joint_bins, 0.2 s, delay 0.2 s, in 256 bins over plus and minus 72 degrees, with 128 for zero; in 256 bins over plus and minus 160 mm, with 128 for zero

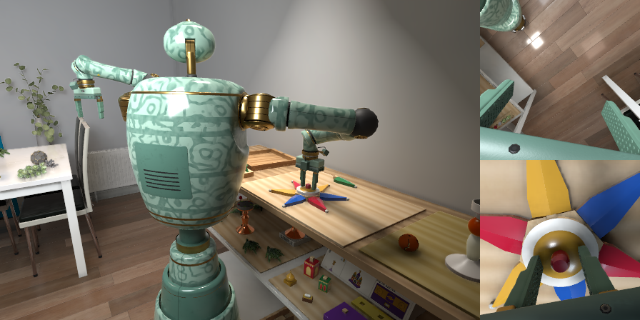R joints 72 80 -91 122 -132 86 47, 341 -374 920, 0 0 -100, -46 -89 0, 45. L joints 107 17 66 111 24 131 -1, 166 580 1199, 0 0 -100, 0 100 0, 110. Torso joints 377. Base. Camera -845 -490 1372, 90 32 -28, 33 -94 0

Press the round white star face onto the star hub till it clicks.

131 130 131 131 130 134 125 105 128 128 128 128 128 128 128 255 128 128 128 128
